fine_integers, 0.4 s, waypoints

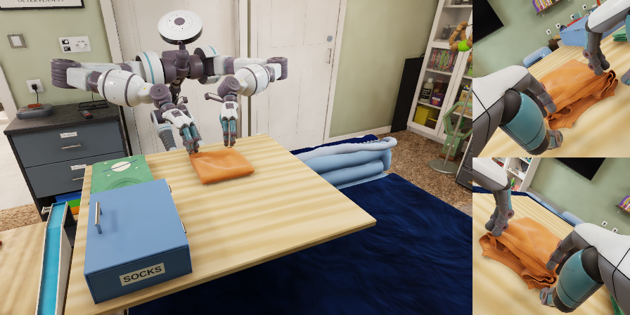R 833 -268 905, 28 7 -96, 96 1 28, 35, tips 22 30 153, 30 86 155, 5 86 154. L 852 -110 903, 22 -18 -96, -90 35 -27, 35, tips 22 -30 153, 30 -85 154, 6 -86 154. Base. Camera 1833 -659 1407, -76 46 -46, 53 85 -2
83289,-26816,90510,20748,21152,3764,3545,2175,3010,15275,2973,8568,15462,550,8622,15427,85220,-10963,90267,-16985,25060,-4242,3527,2155,-2989,15285,2990,-8532,15442,593,-8580,15421,0,0,0

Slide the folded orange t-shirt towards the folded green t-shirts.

86248,-26736,92643,21666,22383,1957,3555,2170,3024,15275,2960,8566,15464,548,8606,15432,88390,-12460,92387,-17408,26221,-1898,3577,2146,-2942,15298,2991,-8521,15444,596,-8599,15428,0,5,0
